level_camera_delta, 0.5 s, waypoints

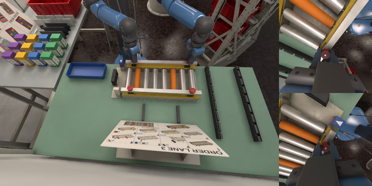R -76 615 530, 0 100 0, -57 0 82, 29. L 259 614 504, 0 100 0, -30 0 95, 29. Base. Camera 730, -6 90 43, 100 6 0

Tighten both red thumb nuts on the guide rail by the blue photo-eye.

R500499500500614500490 L501500500500608500490 B500500500
